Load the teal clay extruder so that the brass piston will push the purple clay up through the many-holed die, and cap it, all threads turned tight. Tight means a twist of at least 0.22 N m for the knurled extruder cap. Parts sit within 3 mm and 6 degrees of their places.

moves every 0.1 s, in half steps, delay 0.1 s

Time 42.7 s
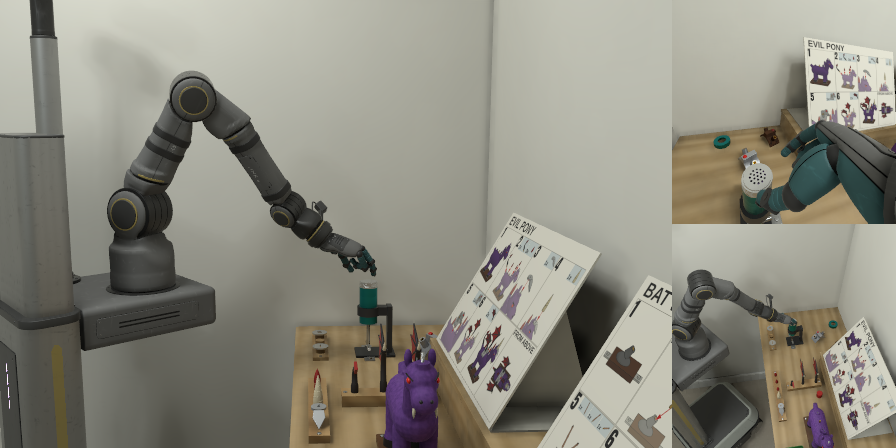C509 R513587631538580547579500438032t513509604i512570605m506536562e428492600

hold
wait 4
R502498500
hold
hold
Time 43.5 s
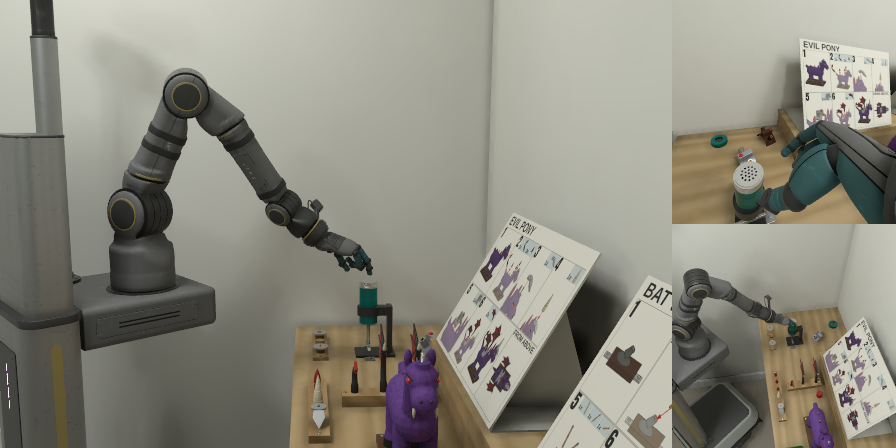C509 R511586629537580547579500438032t513509604i512570605m506536562e426491600

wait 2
Rt500498500i501503500m499500504
Rt500492501i503510501m499504519
Rt500486500i505516500m499523537
Rt500484499i506515499m500544539
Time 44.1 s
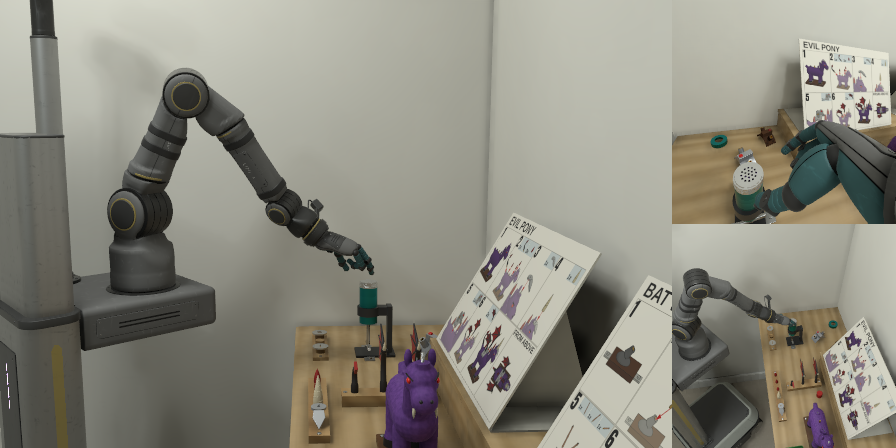C509 R511586629537580547579500438040t513504605i514576606m505537573e426491600

Rt500488498i505510498m500545524
Rm502534508
Rm501517500
hold
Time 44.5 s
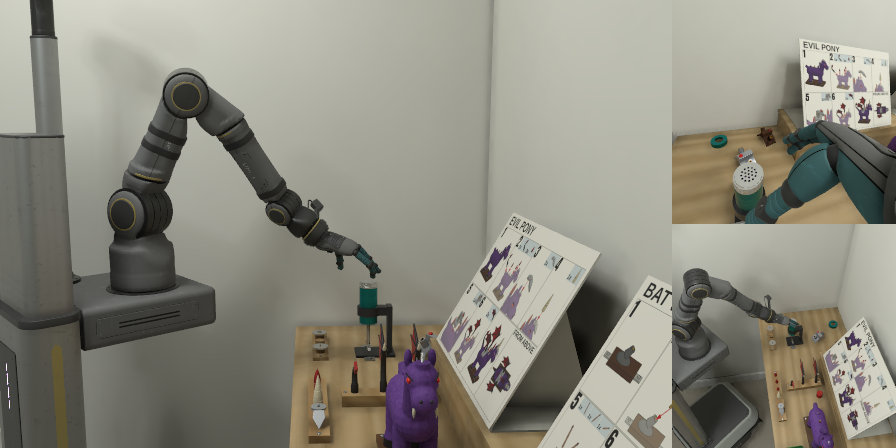C509 R511586629537580547579500438081t513490603i520589604m505584606e426491600

R504498502t500502501i500497501m500497500
R515486510498498502500t500504501i500495501m500496500
R529474521t500504501m500496500
R551466538497496504500t500505501i500495500m500496500
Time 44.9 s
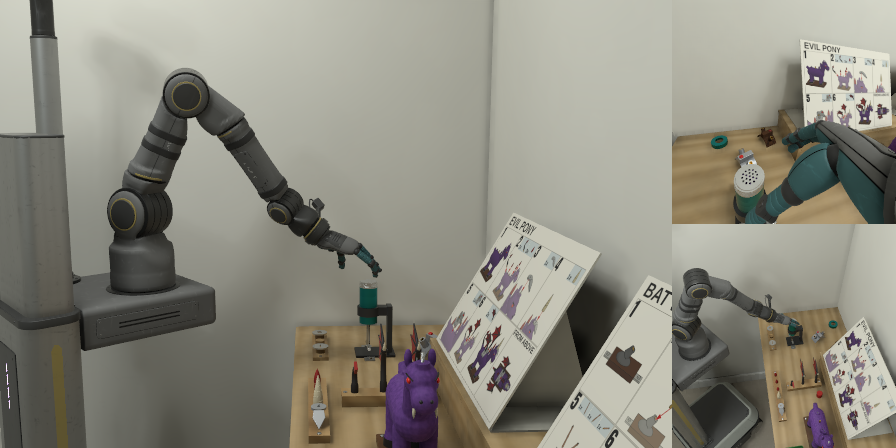C509 R513585629537580547579500438081t513492604i520585605m505585606e426491600

R569468554495496505500i500495500m500496500e533514522
R580476563493494505500t500503500m500496500
R582482563493494505500t500503500
R575488557495494505500
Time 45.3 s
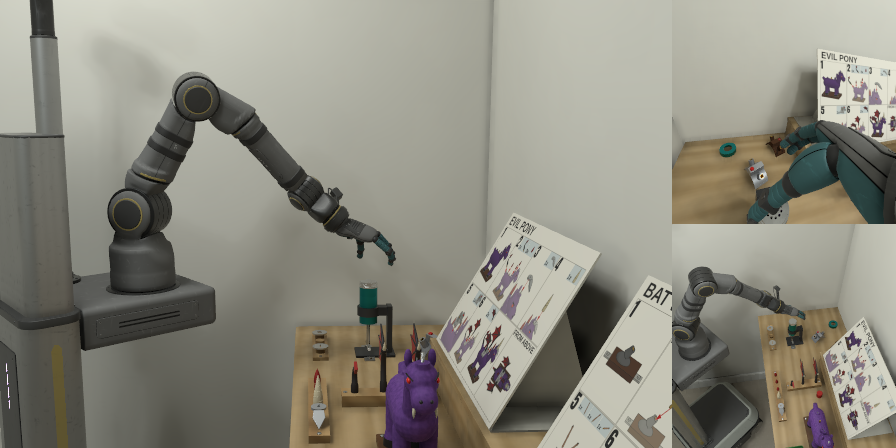C509 R523580638534583545580500440072t513496605i520580605m505581606e430492604

R567490550494494503500
R553494542496496502500
R544496533496496502500t500503501i500497501m500497500
R529498521t500501500i501500500m500500499
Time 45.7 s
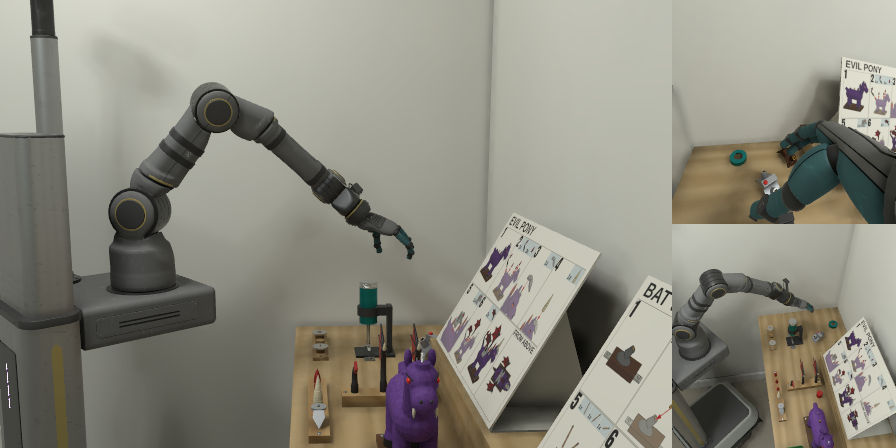C509 R534579646530585544582500443069t513498605i520580605m505580606e438498606

Ri500501500m500501500
Rt500499499
Rm500501500
hold
hold
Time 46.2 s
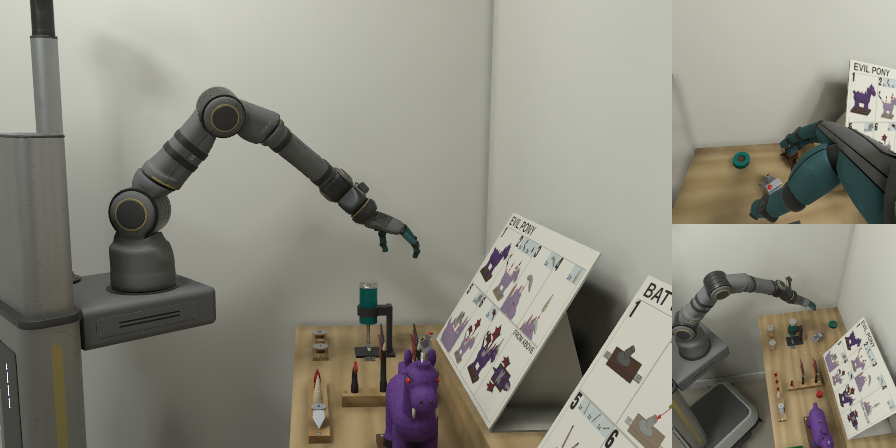C509 R536579648529585544582500443069t513499604i520580606m505580605e441500607

B503498500
B512490500
B525480500
B535472500
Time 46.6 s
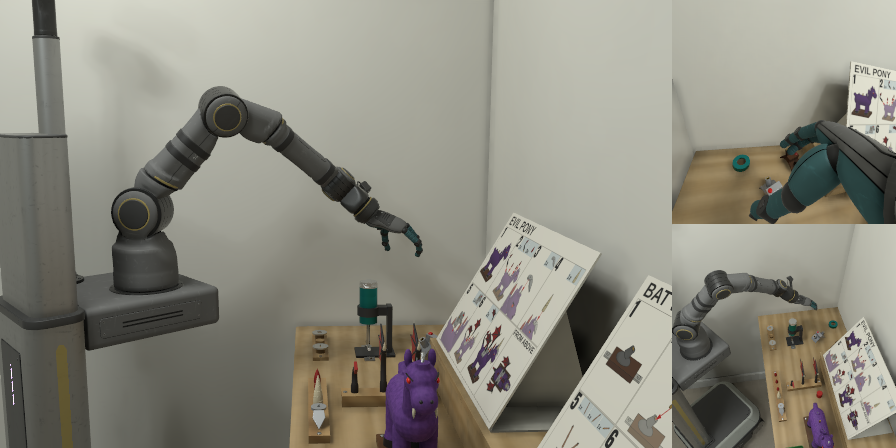C509 R540578648530585544582500443069t513499604i520580606m505580605e444500607

B541468500
B542467500
R500498500 B538469500
B530476500
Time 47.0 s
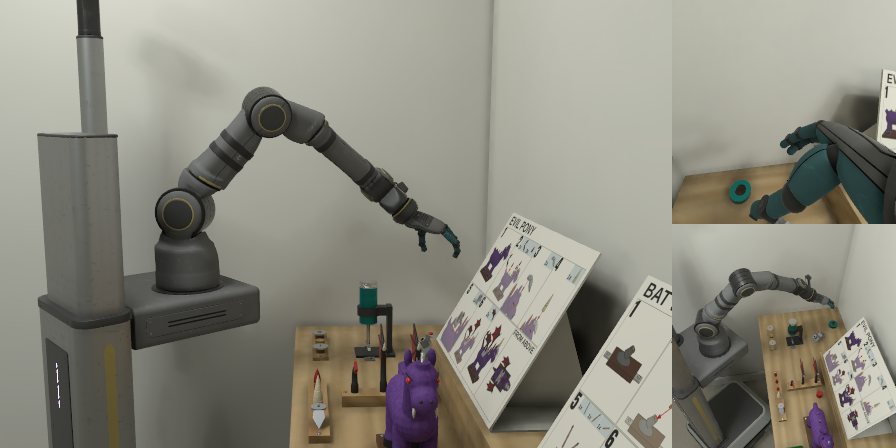C509 R562579648529585544582500443069t513499604i520580606m505580605e464500607

B518486500
hold
hold
hold
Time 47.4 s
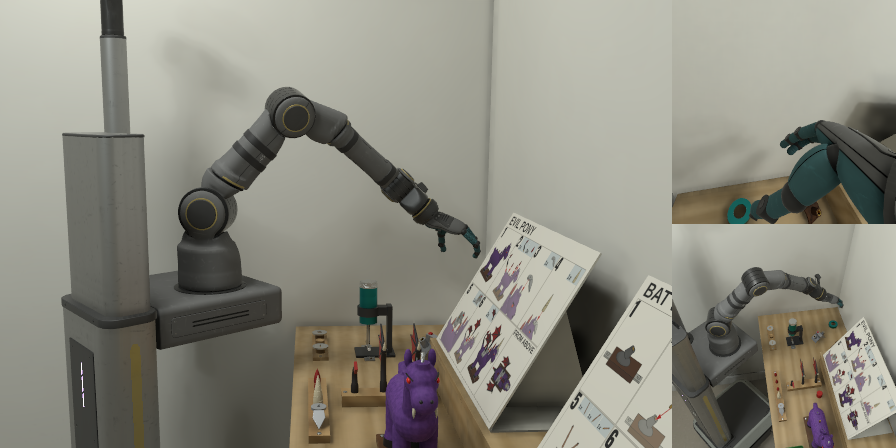C509 R571579649529585544582501443069t513499604i520580606m505580605e475500607

hold
hold
hold
hold
R501520510495496505500
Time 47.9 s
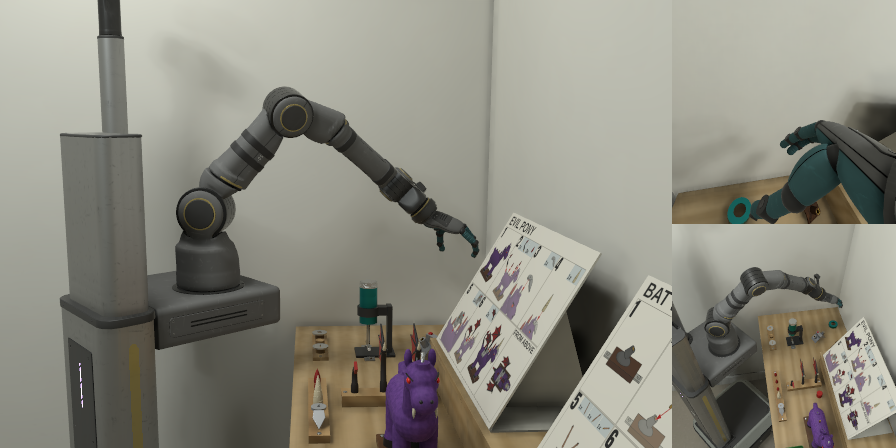C509 R570578649530585544582500443069t513499604i520580606m505580605e475500607

R503540524487490508500
R509566539477482513500
R516584548472478516500
R526596545470476518500
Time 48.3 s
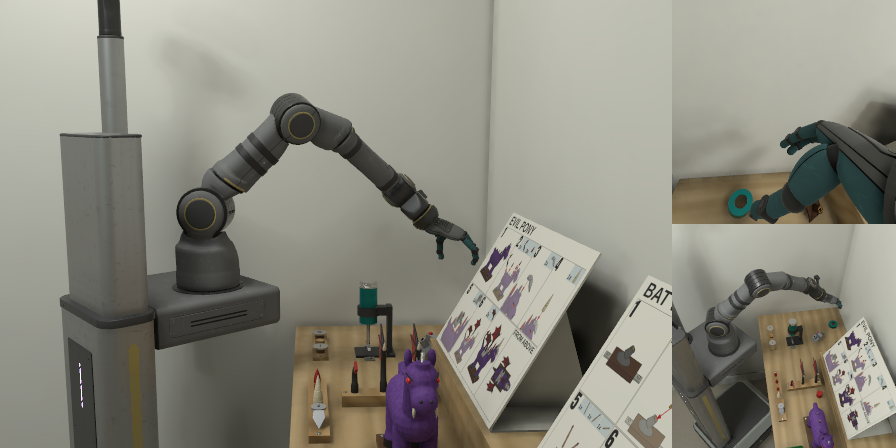C509 R571585652523590538586500449069t513499604i520580606m505580605e479503609

R532600534468474516500
R539600520465474514500
R540598511465476512500
R535590504467478512500
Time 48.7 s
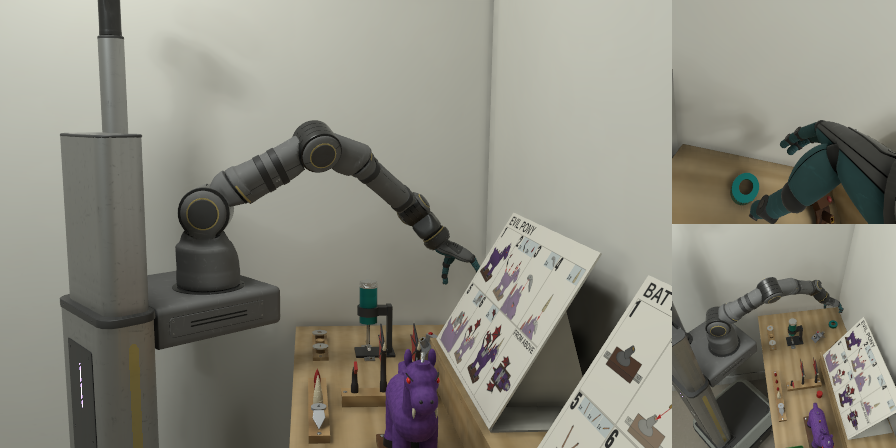C509 R576602657509597523592500462069t513499604i520580606m505580605e489517613

R528580501471480510500
R522566499475482507500
R516556500478484505500
R510542501484488504500
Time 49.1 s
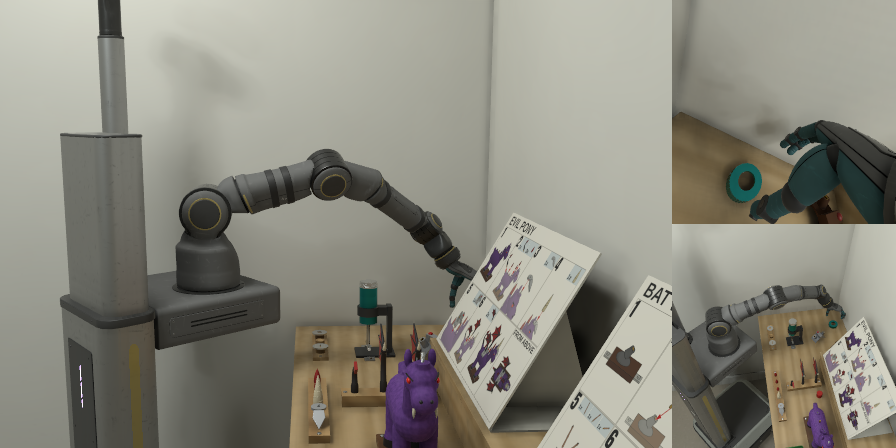C509 R580615657502600507596500472069t513499604i520580606m505580605e495532618

R504532500488490501500
R502518500
hold
hold
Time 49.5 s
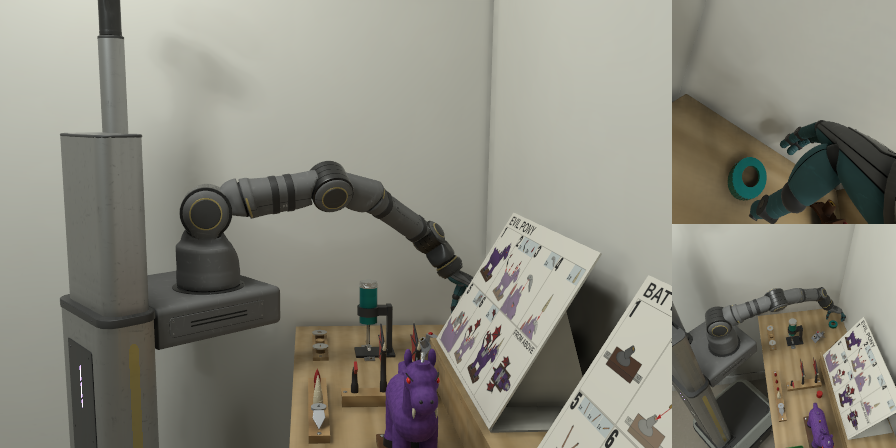C509 R581620657500600501597500477069t513499604i520580606m505580605e496539621

hold
R500522504
R503544508
R501560510498500500500
R503558510
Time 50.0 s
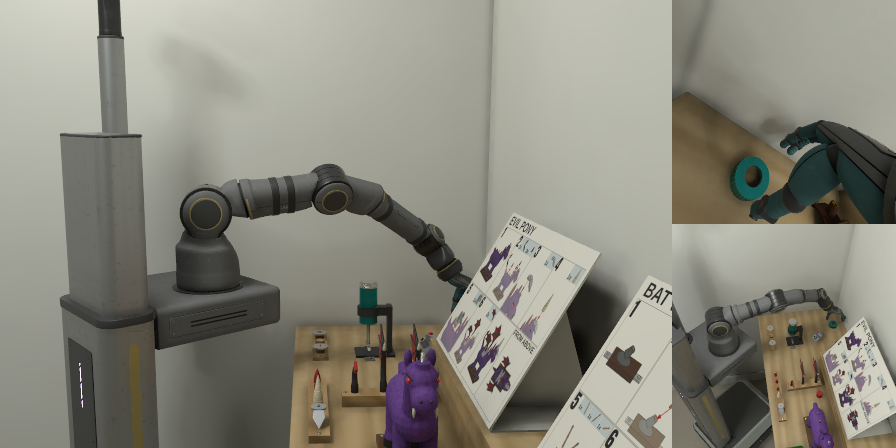C509 R581623657500600500597500478069t513499604i520580606m505580605e496542622

R501550506
R500538504500500500500
R500522502
hold
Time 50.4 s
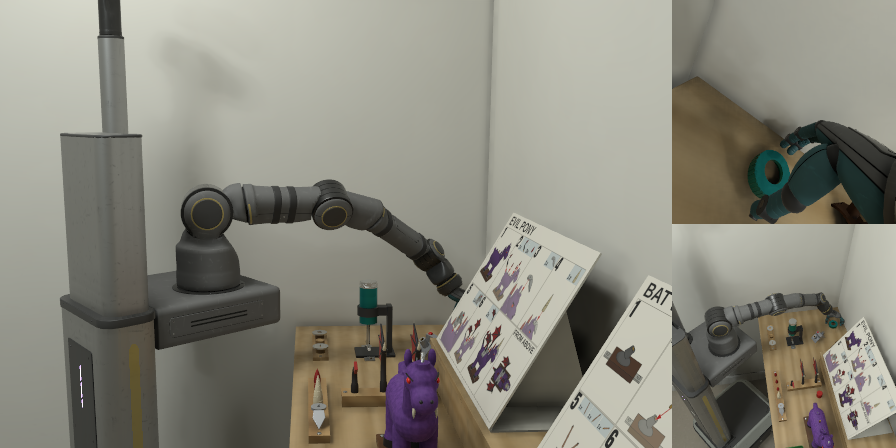C509 R581632659500600500597500478069t513499604i520580606m505580605e496550625

hold
R500500500
hold
R500500500
Rt500506500i500496500m500495500
hold
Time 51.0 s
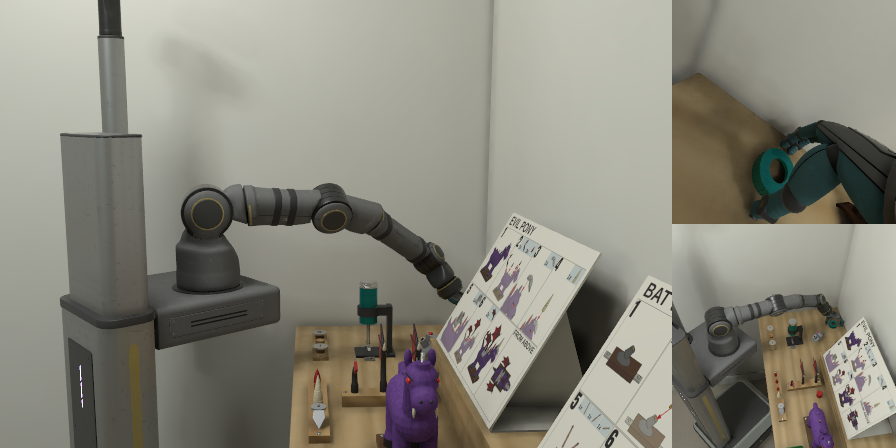C509 R581634659500600500597500477069t513499604i520580606m505580605e496551625

Rm500495500
Rt500505500i500496500m500495500
Rt500505500m500495500
Rt500505500i500496500m500495500
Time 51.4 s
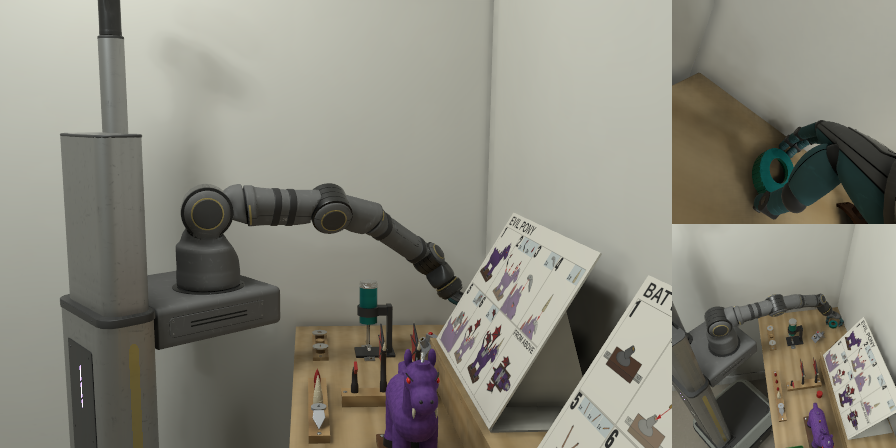C509 R581634659500600500597500477056t513505604i520575606m505574605e496551625

Rt500505500i500496500m500495500
Rt500505500i500496500m500495500
Rt500505500i500496500m500495500
Rt500499500i500496500m501500500
Ri500496500
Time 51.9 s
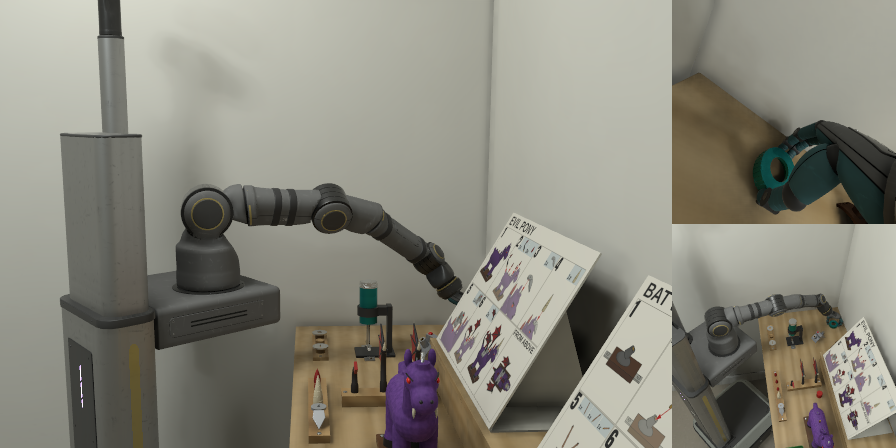C509 R581634659500600500597500477047t513510604i520570606m505569605e496551625

Rt500503500i501500500m500498500
Rt500510499i500499499m500495499
Rt501515499i500496500m499493499
R500488498t501515498i499494499
R500468496t501515498i499493499m500491498
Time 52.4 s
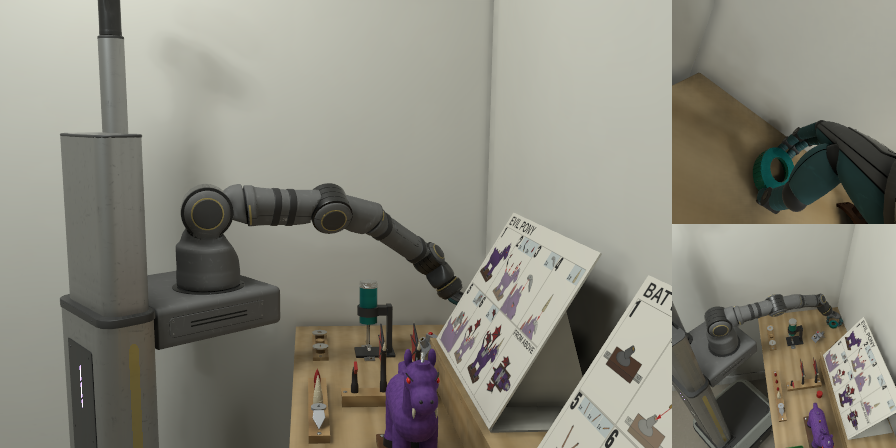C509 R581634659500600500597500477045t513510604i520569605m505568605e496551625

R495440489i499493499
R487414475
R475398459500502500500t500514498
R461392444
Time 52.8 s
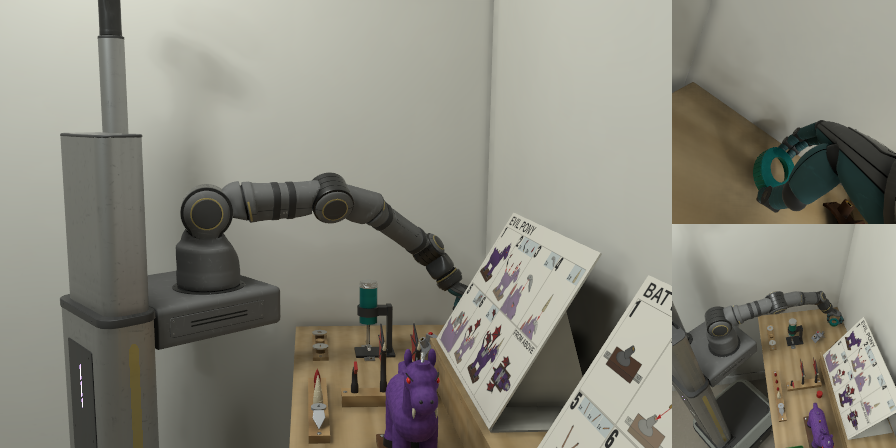C509 R581626658500600500597500477044t513511604i520568605m505568605e496543622

R446396434
R433402430500504502500
R421410431
R410420436500504502500
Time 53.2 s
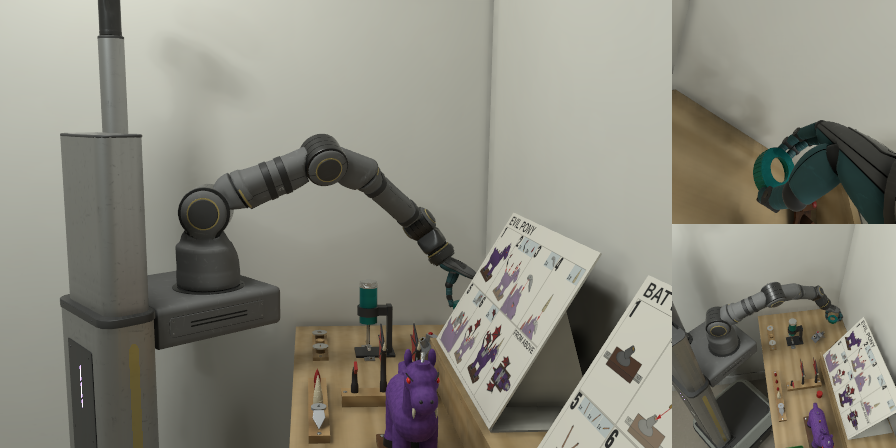C509 R573609648501600500597499476045t513511604i520568605m505568605e492522613

R398430442498504502500
R391438447
R383444452498504502500
R380450454500504502500
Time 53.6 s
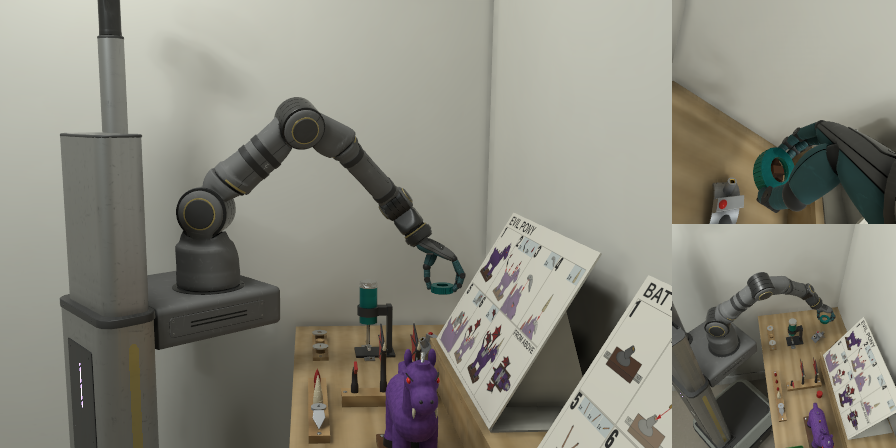C509 R558597638501600500597499475045t513511604i520568605m505568605e479503606

R376456459500504502500
R376462461500504502500
R381468464498504502500
R387476467498506502500
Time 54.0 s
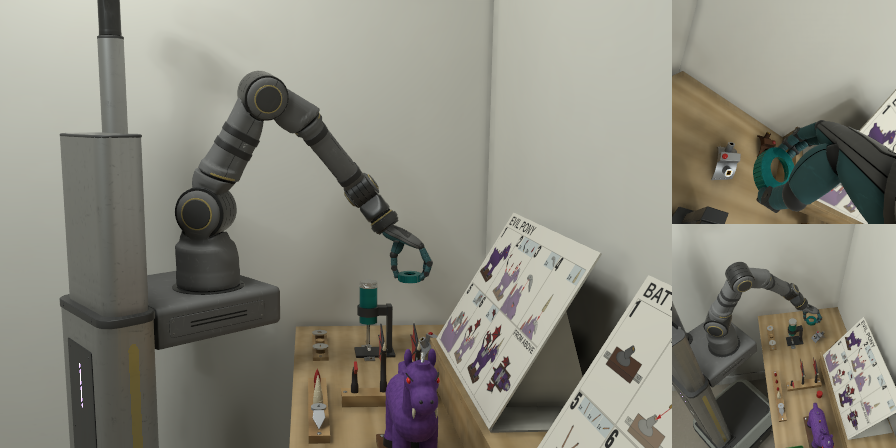C509 R538589631501600500596499473045t513511604i520568605m505568605e460490606

R400484474
R415492478500506502500
R433502482
R452512488500504502500
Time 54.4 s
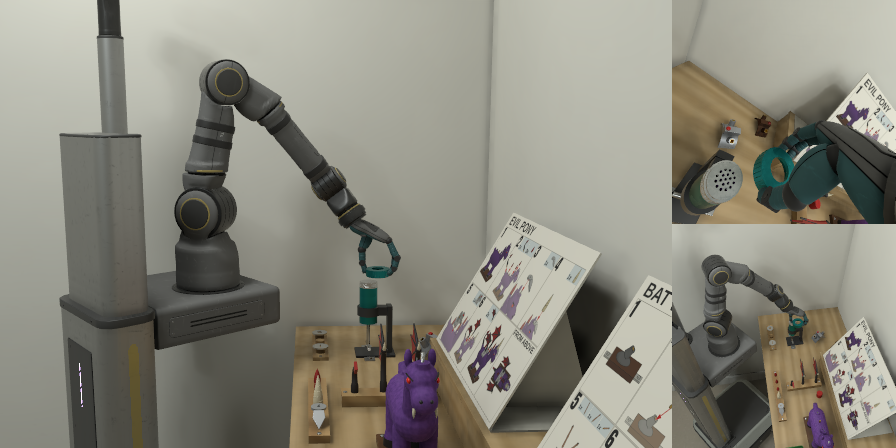C509 R520585626501600500595499470044t513511604i520568605m505568605e441485610

R471514493
R486510498
hold
R500502500
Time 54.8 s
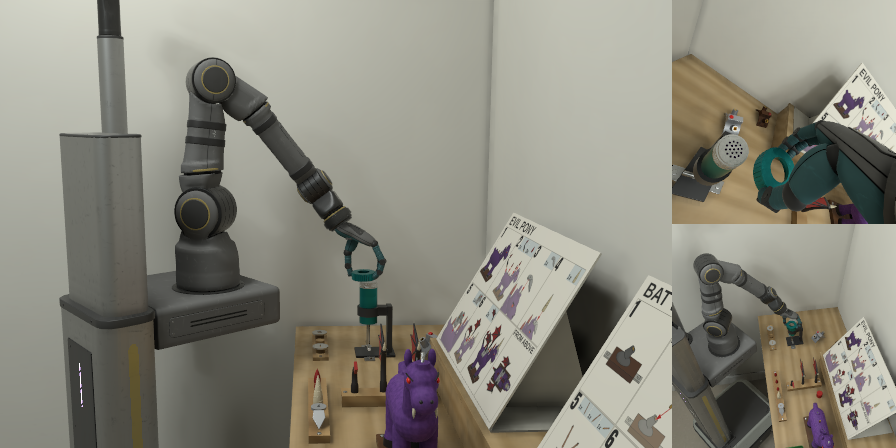C509 R514587625501600500595499468044t513511604i520568605m505568605e436485611

hold
hold
R509502523
R516504546
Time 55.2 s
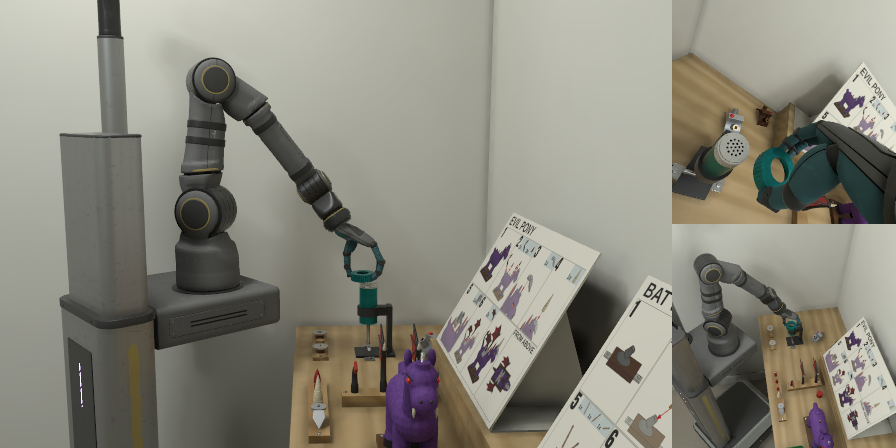C509 R514587625500600500595500468044t513511604i520568605m505568605e436485611

R520506564
R522508564
R516514550
R512520533
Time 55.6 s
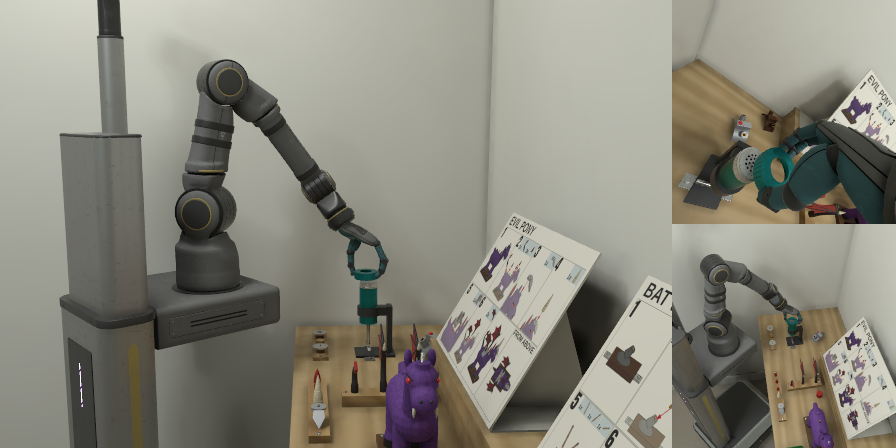C509 R516588633500600500595500468044t513511604i520568605m505568605e443485611

R506520515
R503518506
R500516502
R500514500
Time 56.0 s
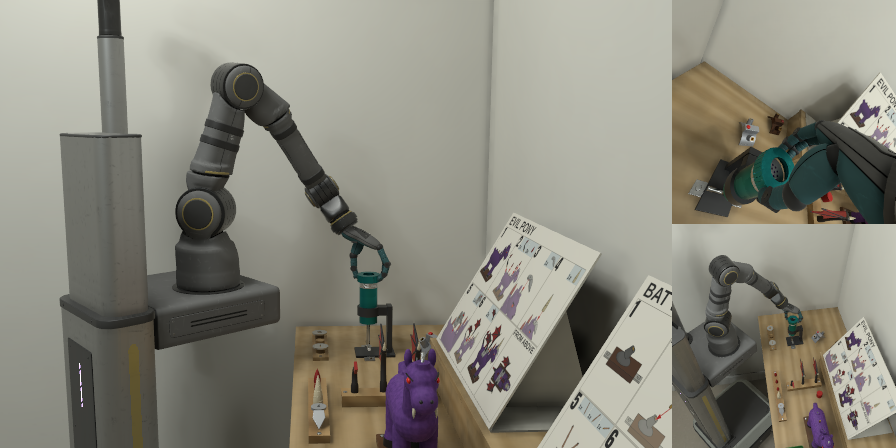C509 R518591637500600500595500468044t513511604i520568605m505568605e450487610

hold
hold
hold
hold
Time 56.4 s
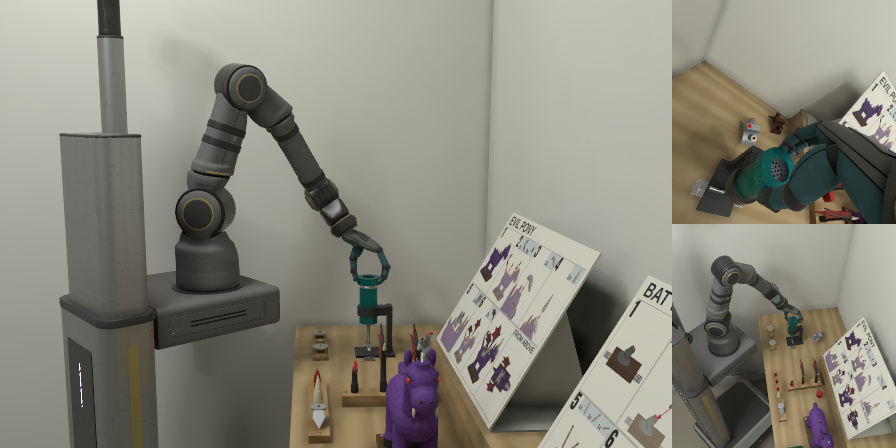C509 R518592637500600500595500468044t513511604i520568605m505568605e451487610

R502504500500524500500t501520497i499491500m500489498
R502504500500550500500t501521496i499490499
R502504500500584502500
R502504500500610502500t501522496
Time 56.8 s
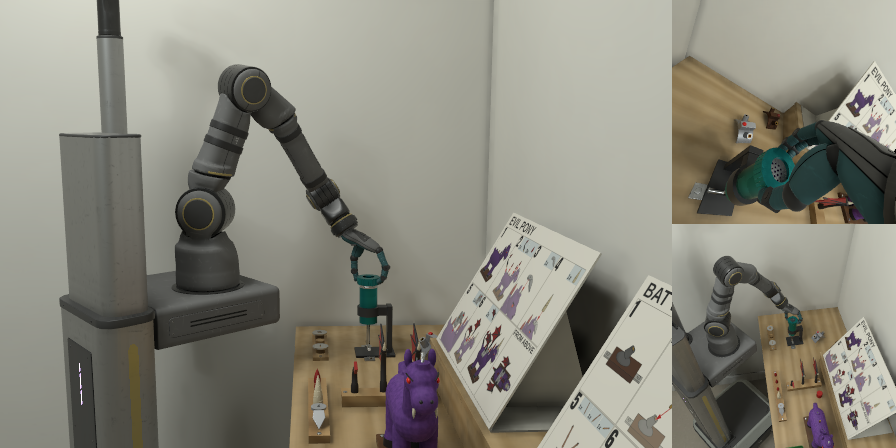C509 R518593637501600500589499454044t512511604i520567605m506568605e453488610

R500504500500626502500e591546517
R500504500500634502500
R498504500500636502500
R498504500500636502500t504522496
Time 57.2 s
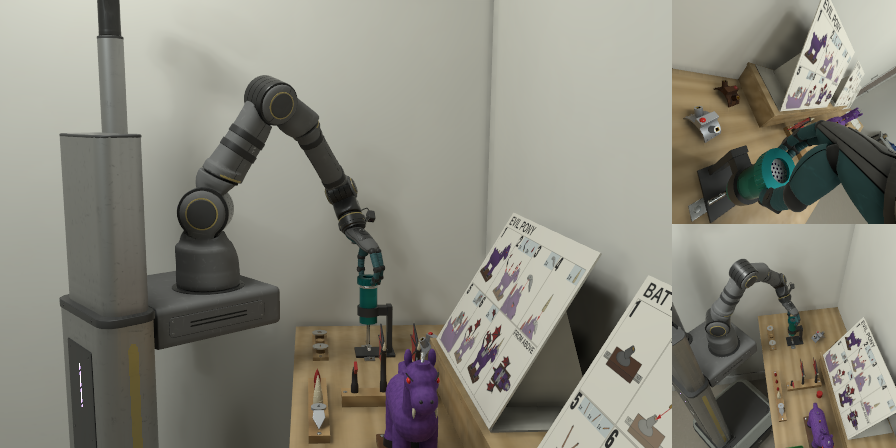C509 R518593637500600501539501408044t511511604i520567605m506568605e466494613

R498504500498636502500
R498504500498636502500
R500504500500636502500
R500504500500636502500e544546485
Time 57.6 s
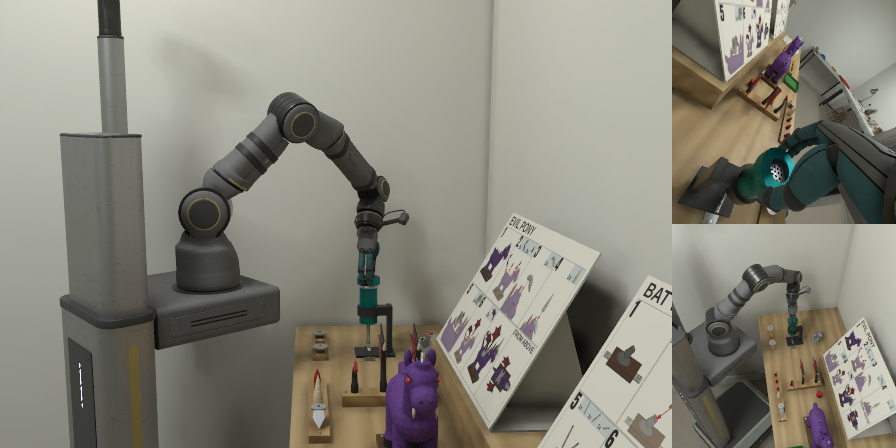C509 R518593637500600500464500407044t513511604i520567605m506568605e477503616

R500504502500636500500e545546456
R500504502500636500500e543548424
R500504500502636502500e536546399
R500504500502636502500e522544383
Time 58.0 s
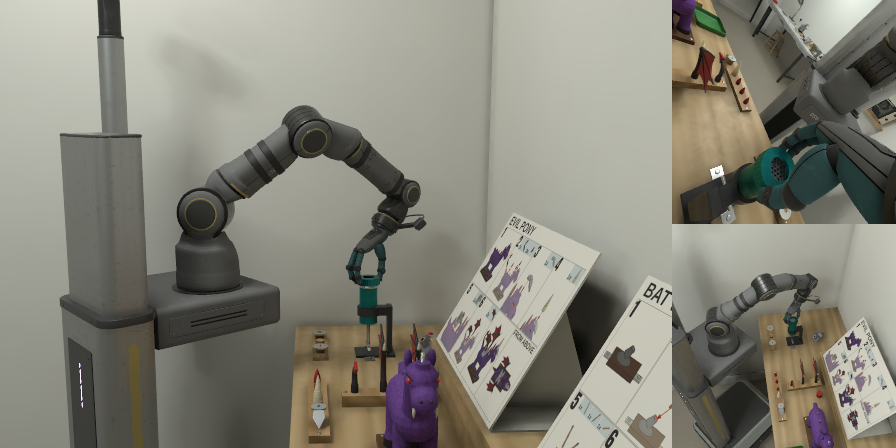C509 R518593637501600499409501458044t514511604i520567605m506568605e484510610

R500504500502638502500e505538373
R500504500502638502500e488536365
R502504500502638500500e471536360
R502502500502638500500e455538360
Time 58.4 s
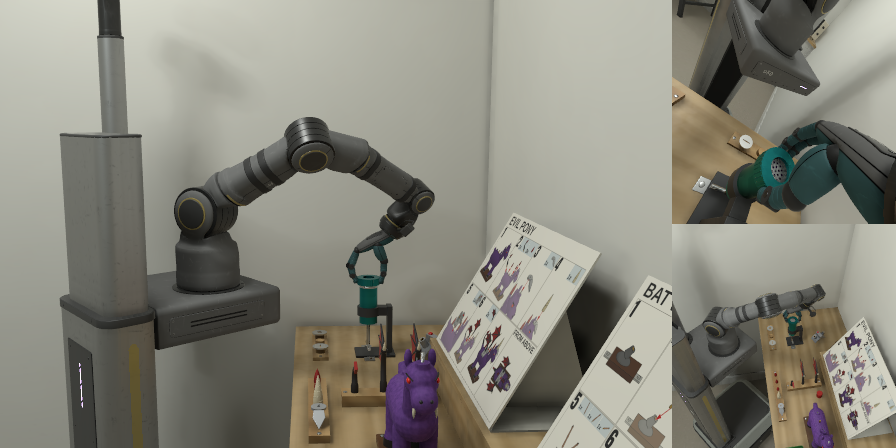C509 R518593637500600499405501533044t513511604i520567605m506567605e486516591

R502502500502636500500e439538364
R502502500502638500500e429536376
R502502500502638500500e418528391
R502502500502638500500e414504418
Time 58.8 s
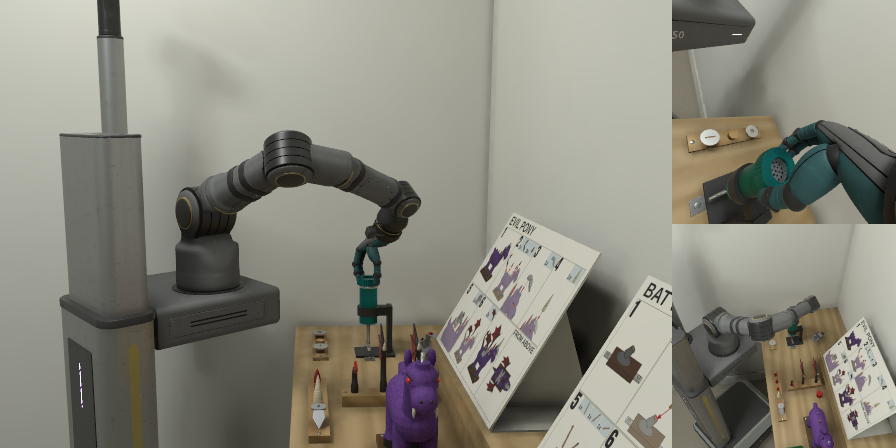C509 R518593637500600499455501589044t513511604i520567605m506568605e478521569

R502502502504636500500
R502502502504634500500
R500502502504632500500
R500504502502626500500
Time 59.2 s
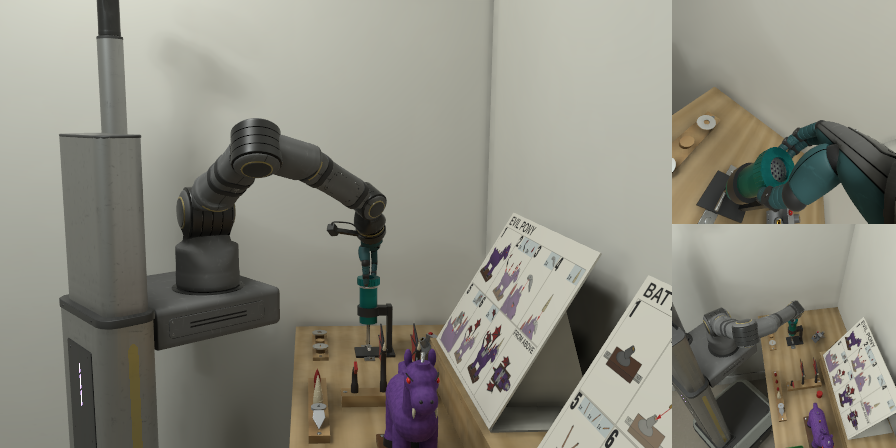C509 R518593637500600499529501596044t514511604i520567605m506568605e464516561

R500502500502594500500
R502502500502556498500
hold
hold
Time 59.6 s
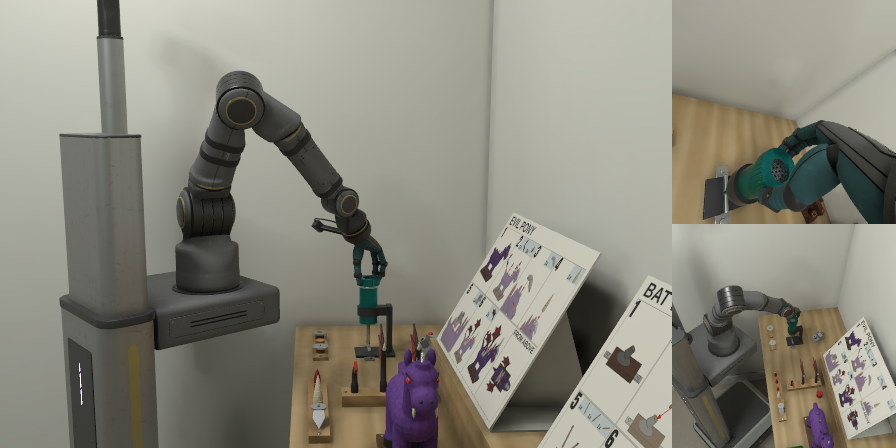C509 R518593637500600500571500570044t513511604i520567605m506568605e455495580

hold
hold
R502502500498498500500t501513499i499495500m500493499
R502502500498494500500t500502500i500499500m500499500
R502502500500486500500t500499500i500501500m500501500
